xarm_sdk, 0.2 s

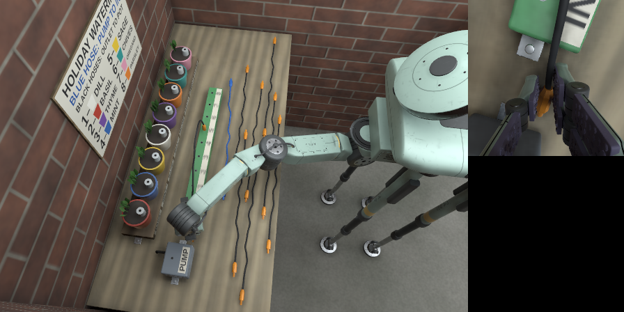R 783 359 27, 5 -14 -99, -94 -33 0, 13. Base. Camera 601 621 1131, 6 -45 -89, -99 -13 0
arm.set_servo_cartesian([782.6, 359.3, 26.8, 179.8, -8.6, -70.7])
arm.set_gripper_position(94)
base.move(0.0, 0.0, 0.0)

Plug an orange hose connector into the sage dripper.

arm.set_servo_cartesian([782.6, 359.3, 41.8, 180.1, -9.7, -67.2])
arm.set_gripper_position(0)
base.move(0.0, -0.2, 0.0)
